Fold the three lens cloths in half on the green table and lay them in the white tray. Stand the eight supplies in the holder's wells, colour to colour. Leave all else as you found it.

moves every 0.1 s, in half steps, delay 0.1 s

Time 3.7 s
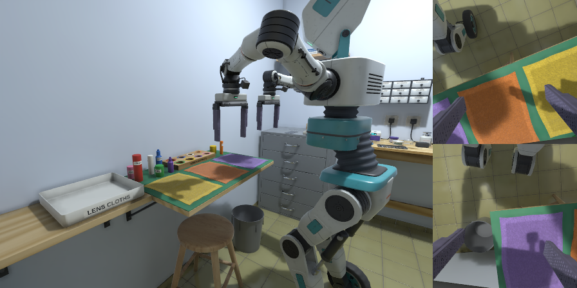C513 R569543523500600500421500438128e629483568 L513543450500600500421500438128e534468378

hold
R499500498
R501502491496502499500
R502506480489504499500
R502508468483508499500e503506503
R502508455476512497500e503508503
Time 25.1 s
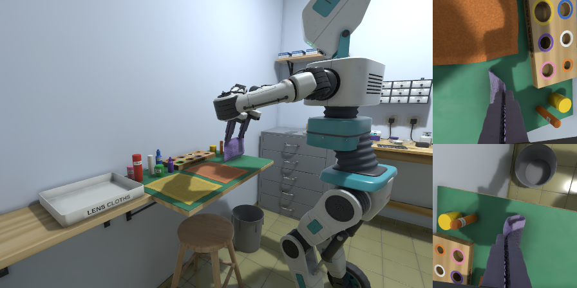C513 R535558546472595513576530442003e624489564 L514558519480595524425469559003e508510432

R503502497503500501500 L503502497
R508504493503500503500 L508504493503500501500
R514506491503500503500 L513508489503500503500
R517510488503500503500 L517510486504500505500
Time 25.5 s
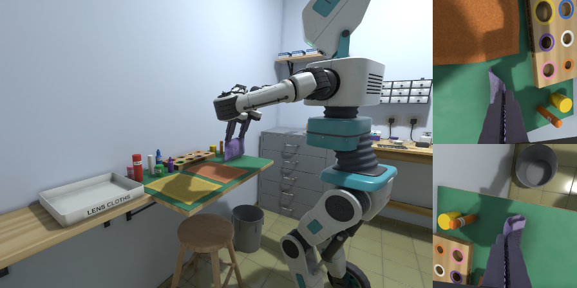C513 R536559545471595514575532442003e625489564 L515559519480595525425469558003e508511431

R520514485504500505500 L520514483504500505500
R522518483504500505500 L522518483504500505500
R522520483504500505500e509498508 L520518483504500505500
R520520485504502505500 L520520483504500505500
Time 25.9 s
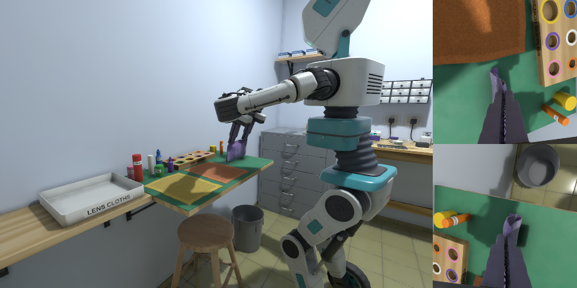C513 R540561542467593517574536443003e627490567 L519561515476593528426464557003e509512427

R519520486504500505500 L520522485504500507500
R519526486506500504500 L519524486504500507500
R519526486506500506500 L517526486504500507500
R519526486504500507500 L517526486504500505500
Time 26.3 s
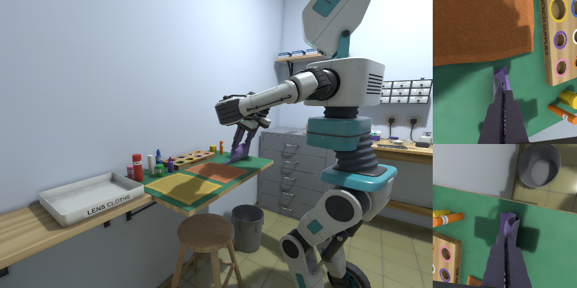C513 R544566538463591520572541444003e629491568 L524566512472591531428459556003e510514424

R517526488504500507500 L517528486504500505500
R517528488506500504500 L517526486504500507500
R517526486506500504500 L519526486506500506500
R519526486504500507500 L519526486506500506500
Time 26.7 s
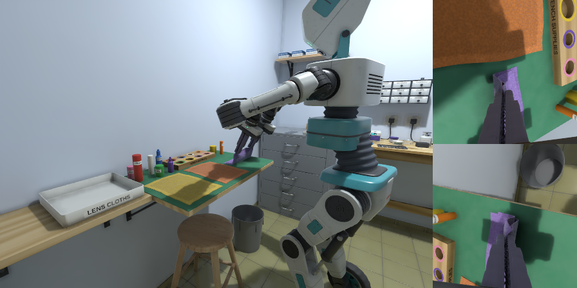C513 R548572536459588523570547446003e630494569 L527572509468588534430454555003e511517421

R519524486504500507500 L517526486504500507500
R519524488506500506500 L517524486504500507500
R517524486506500506500 L517524486504500507500
R517526486506500506500 L517524486507500508500
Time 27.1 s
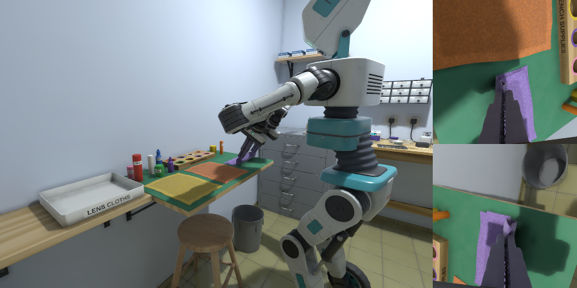C513 R552577532454585526567552448003e630498569 L531578506463585538433448552003e513520419

R515522489506500506500 L515522487506500506500
R514518491504500505500 L513518489504500505500
R510512493503500503500 L508514493501500504500
R507510496 L507510496501500504500
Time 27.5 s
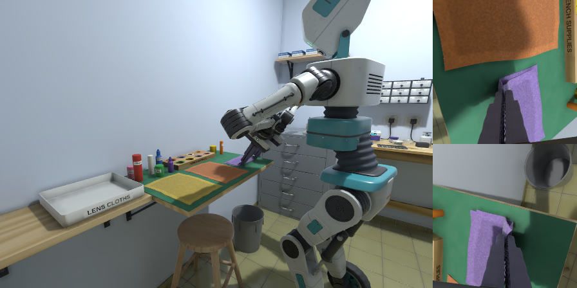C513 R555582530450582529565558450003e630502568 L534582503459582541435443550003e515524417

R503506497501500502500
hold
hold
hold
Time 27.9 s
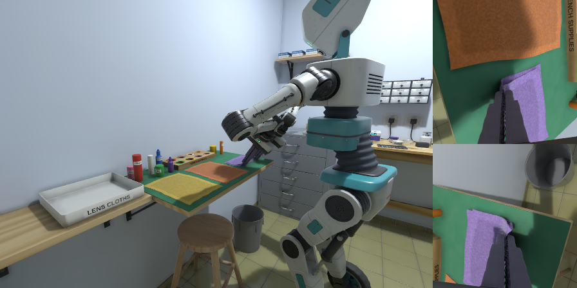C513 R556584529449581530564559451003e630503567 L535584503458581541436441550003e516525417

R500500500502500499523 L497500499500500500523
hold
L500500500
hold
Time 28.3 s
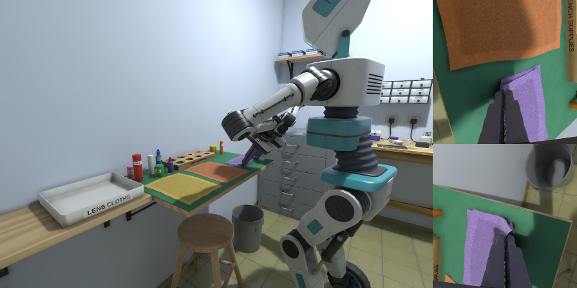C513 R556584529449581531564559451003e629503567 L535584503458581541436441550003e516525417

hold
hold
R500498500
hold
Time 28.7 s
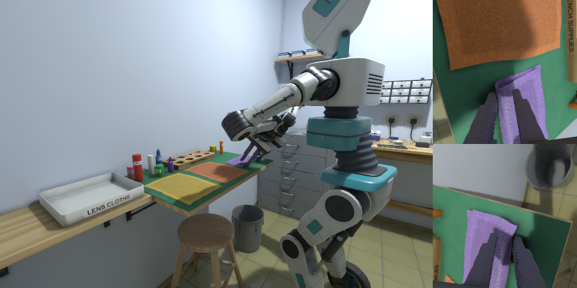C513 R556584529449580531564559451026e629503567 L535584503458581541436441550026e516525417

hold
hold
R503500497497500499500 L503500497499500498500
R508500493497500497500 L508498493499500496500
R511496490496500493500 L513494489496500493500
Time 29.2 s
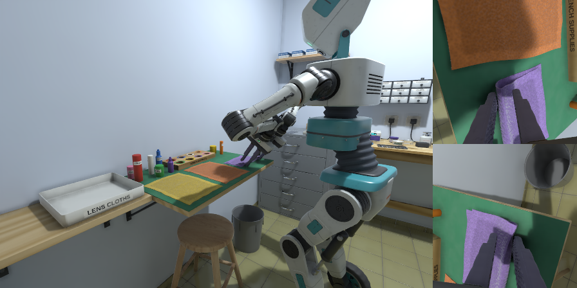C513 R557583529450581530565558450026e630503567 L536583502459581541436442550026e516525417

R515490489493500492500 L515492487493500492500
R515482489489502487500e502476506 L513484489490498489500
R514476491486502483500 L512476492486498483500
R508468493485500480500 L511468494483500480500
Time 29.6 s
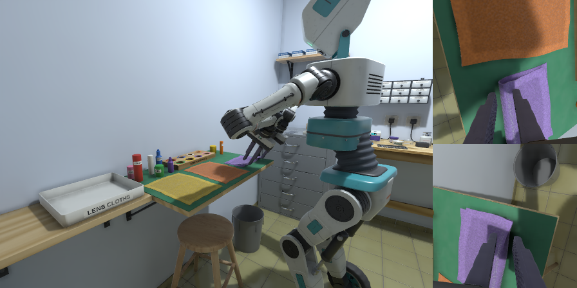C513 R560580526457587525569549447026e630500568 L539581500465587536431450553026e515524417

R507464496483500478500 L506462494483500478500e481464514
R500460500482500476500 L501460497482500476500
R493460504482500476500 L495462504482500476500
R488464508483500480500 L490464507483500478500
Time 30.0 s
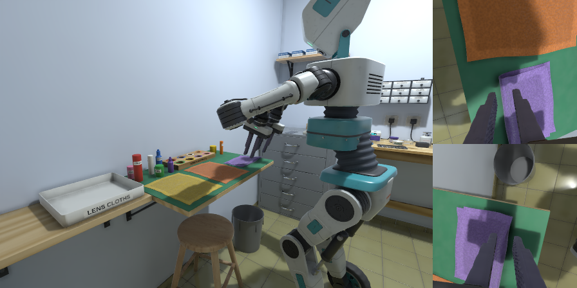C513 R561572526472595513575530442026e631494570 L540572499480595524425469558026e511517420

R487468511486500483500 L489468510486500481500
R489476510489500487500 L490476509489500487500
R491484505493500492500 L492484507493500492500
R494492502 L495492504
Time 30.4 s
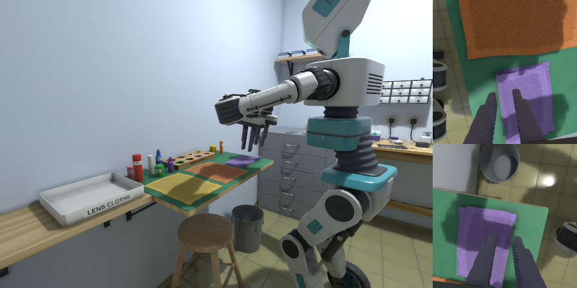C513 R558566528484599503578514439026e630492569 L537566501493599514422486560026e509513425

hold
L500500500500500500500
hold
hold
B500500496
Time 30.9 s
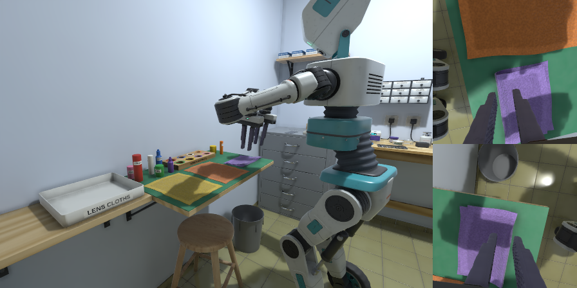C513 R558565528484599503578514439026e630491569 L537566502493599514422486561026e509513425

B500500490
B500500482
B500500475
R503500501 B500500468
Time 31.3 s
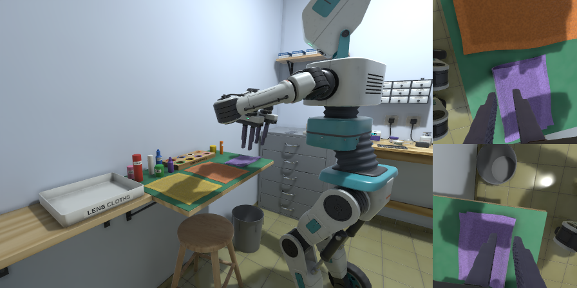C513 R560566531485599504576514436026e633491569 L538566505494599514424486564026e508513429

B500500462
L501500502 B500500455
B500500449
B500500444
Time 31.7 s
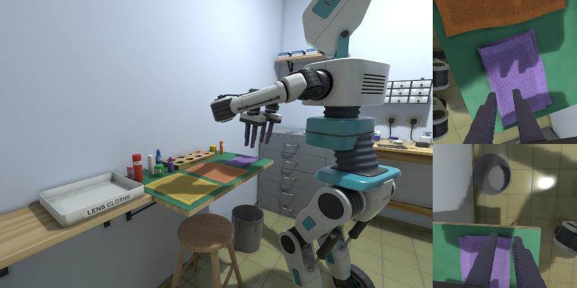C513 R572566542485599506566514426026e650491569 L546566520496599515434486574026e505513450

B500500439
B500500433
R501500502 L502500499500502500500 B500500429
B500500426
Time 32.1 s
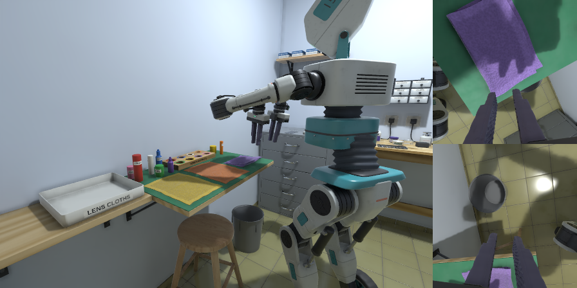C513 R586566552486599509552514416026e665491566 L557566535499599515448486584026e505513469

B500500423
L501500502 B500500420
B500500418
B500500417
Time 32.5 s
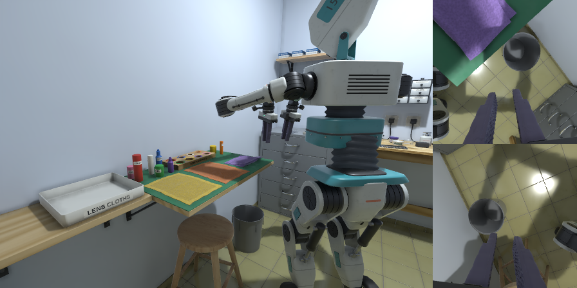C513 R610566562489599511531514406026e689491557 L577566552502599515470486594026e511513500

B500500417
B500500417
B500500418
B500500419
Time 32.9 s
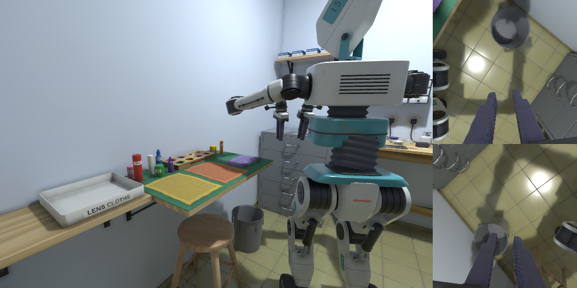C513 R636566566492599514506514401026e712491541 L602566565506599514495486599026e525513532

B500500421
B500500424
B500500427
B500500430
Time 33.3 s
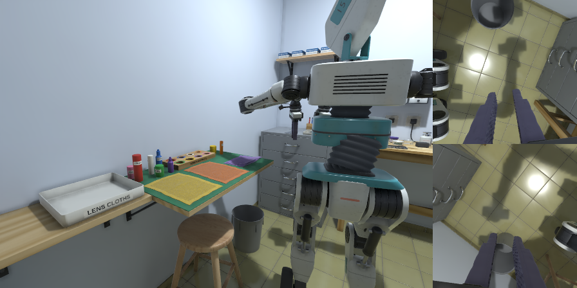C513 R661566564495599515482514403026e729491521 L628566570509599512518486597026e545513557

B500500435
B500500440
B500500446
L497500499 B500500451
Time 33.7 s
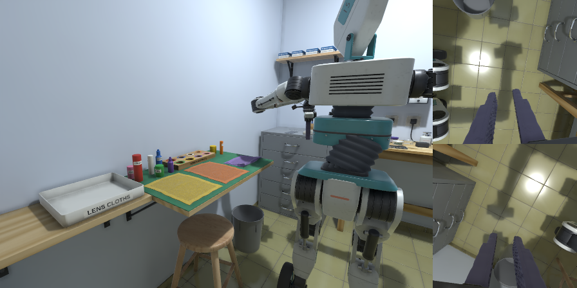C513 R682566557499599516462514409026e740491498 L651566570512599510539486591026e571513577

B500500457
B500500464
R498500501 B500500471
B500500477
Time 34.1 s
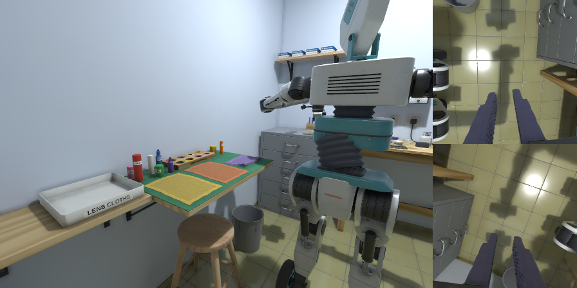C513 R692566551501599516453514413026e743491488 L662566568513599509548486587026e582513582

B500500484
L498500501500498500500 B500500492
R498500501 B498500498
B491500500
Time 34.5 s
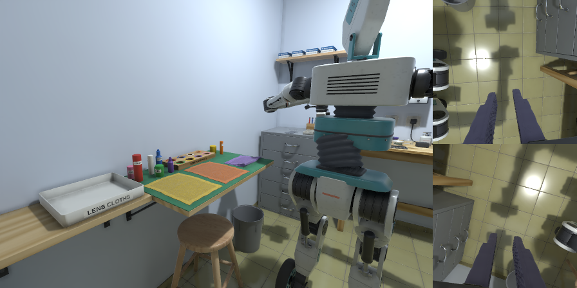C513 R695566549501599516449514415026e744491483 L666566567513599508551486585026e588513585

B481500500
B471500500
B462500500
B454500500
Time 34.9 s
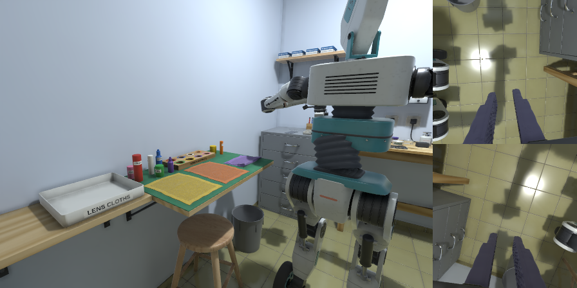C513 R689566543501599516449514415026e739491478 L660566560513599508551486585026e582513580

L500498500 B447500500
B441500499
B436500499
B434500500
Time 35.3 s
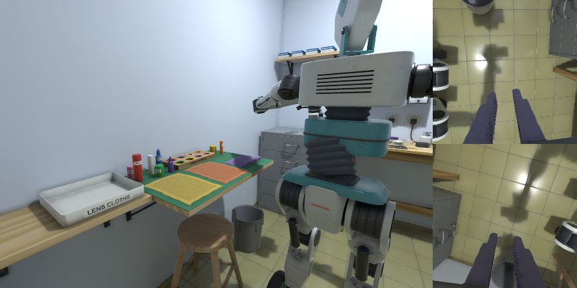C513 R672566526501599516449514415026e723491462 L643566543513599508551486585026e567513564

B433500500
B433500499
B434500499
B437500500
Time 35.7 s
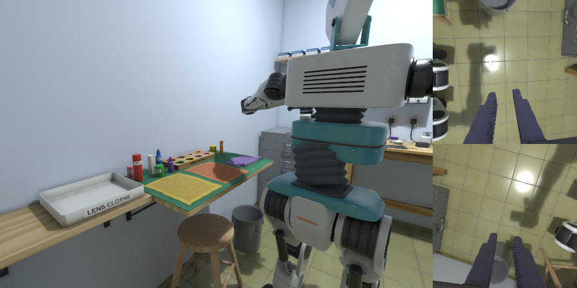C513 R651566505501599516449514415026e702491441 L622566522513599508551486585026e546513543

B441500500
B447500500
B454500500
B462500500
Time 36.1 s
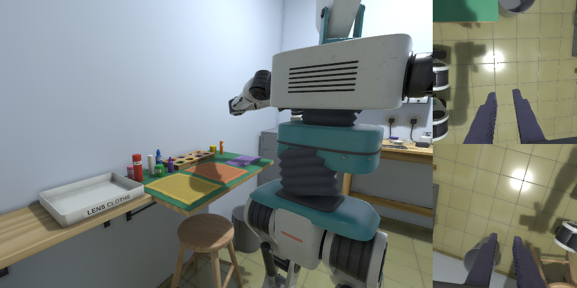C513 R633565487502599516449515415026e684491422 L604565505513599509551486585026e527513525

R503502501498500501500 B471500499
B480500499
B490500500
B498500502
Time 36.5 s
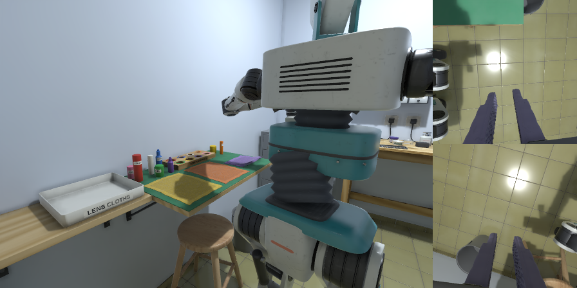C513 R625565478502599516449514415026e673491412 L596565496513599509551486585026e517513515

B501500507
R500500500 B500500515
B500500522
L497500499 B500500529
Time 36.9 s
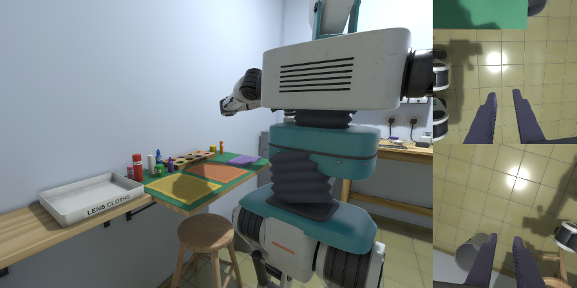C513 R622566480501599515452514414026e673491415 L593566497513599509548486586026e515513514

B499500536
R498500501 L498500501 B499500543
B500500549
B500500554
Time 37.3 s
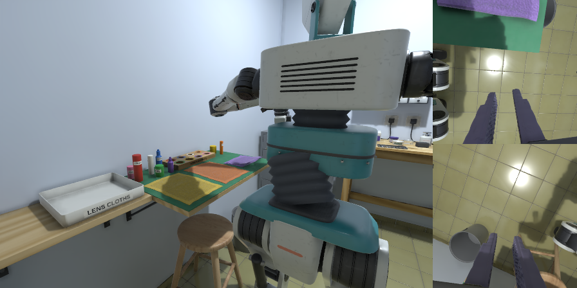C513 R611565486499599515462514409026e670491426 L580566499512599510538486591026e502513507

R501502502 B500500559
B500500564
L498500501 B500500569
B500500573
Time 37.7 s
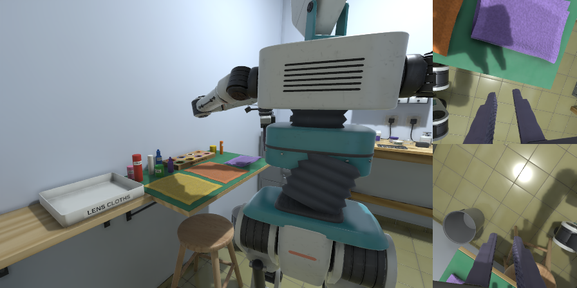C513 R593566493496599515480514403026e662492443 L560566500510599512520486597026e482513494

B500500576
B500500579
B500500581
B500500583
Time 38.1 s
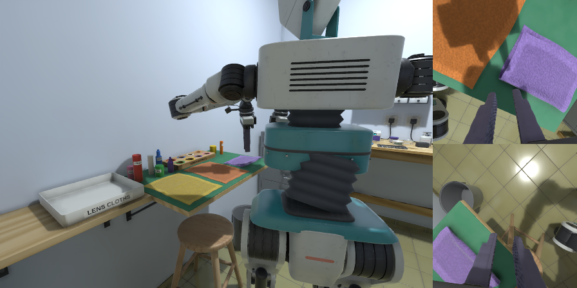C513 R568566496493599513503514401026e647492463 L534566495506599514497486599026e460513471

B500500583
B500500583
B500500583
B500500582
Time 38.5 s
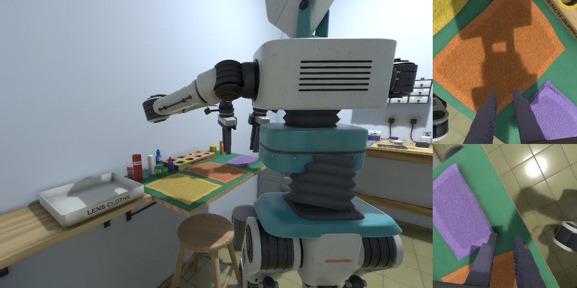C513 R538566491490599511531514406026e620492485 L506566481502599515469486594026e441513433

B500500580
B500500577
B500500574
B500500571
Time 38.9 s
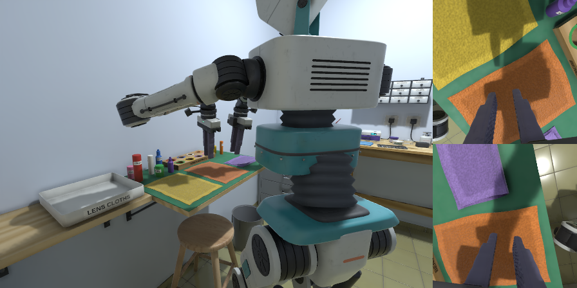C513 R518566483487599509550514414026e602492493 L488566466499599516450486586026e435513410

B500500567
B500500562
B500500557
B500500551
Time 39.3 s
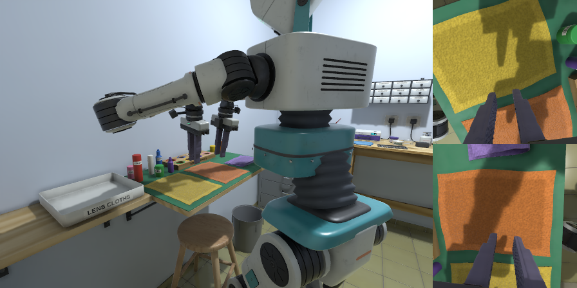C513 R501566471486599506566514426026e581492498 L475566449496599515434486574026e434513382

B500500545
B500500539
L501500502 B500500533
B500500525
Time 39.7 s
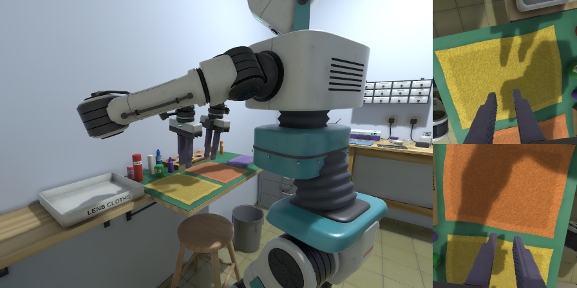C513 R490566461485599504576514436026e563492498 L468566435494599514424486564026e437513360

B500500518
R503500501 L501500502 B500500511
hold
R501500502
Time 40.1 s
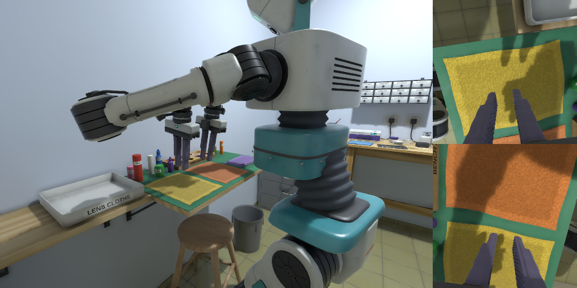C513 R487566458485599503578514439026e559492498 L466566431493599514422486561026e439513356

hold
hold
R497500499500500500524 L497500499500500500524
R491506497497500499500 L491506497499500498500
R481512493495500497500 L481512493497500497500
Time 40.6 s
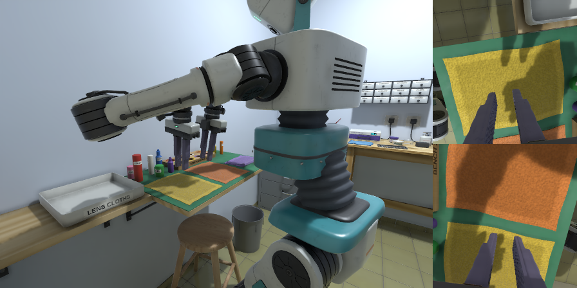C513 R487566458485599503578514439026e559492498 L466566431493599514422486561028e439513355

R469518489493500498500 L471518488496500495500
R462524485491498497500 L463524484496500493500
R459530484490498495500 L460532481493500492500
R462534485488500495500 L465536484493500490500
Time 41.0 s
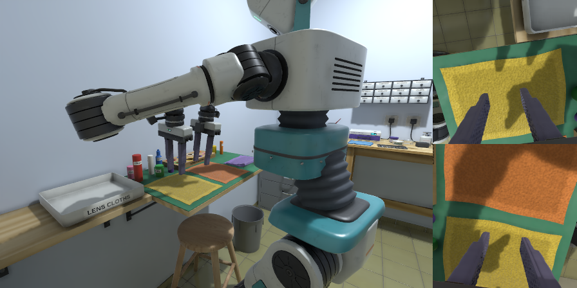C513 R481569456487599498579509439050e555495494 L460569429497599511421491561050e439512351

R475538489488500495500 L477540488493500490500
R487540494491500497500 L489540493494500494500
R495542497 L497542499
R498542501 L500544500500500500500
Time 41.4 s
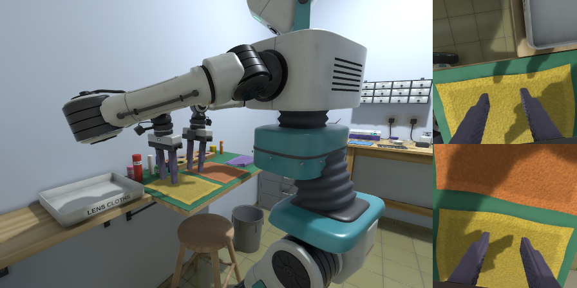C513 R476578453492599489579500439050e550502489 L455578426504600506421500561050e440513349

R500538500 L500538500
R500530500 L499528498
R500520500 L500518500
R500512500 L500512500
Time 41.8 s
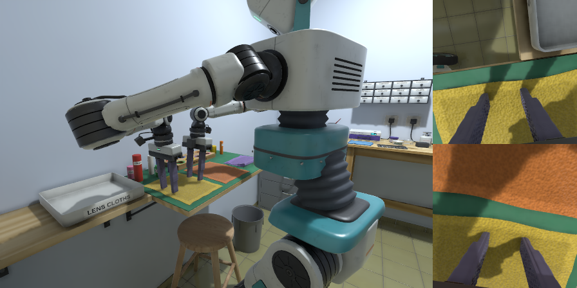C513 R476586453492599489579500439050e550507487 L455586426504600506421500562050e441516348

L500508500
R500504500
hold
hold
R500504500500500500490 L500504500500500500490
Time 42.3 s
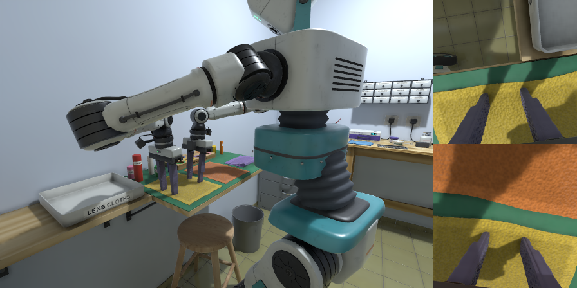C513 R475587453491599489579500439050e550508487 L455587426504600506421500561050e441516348

hold
hold
hold
hold
hold
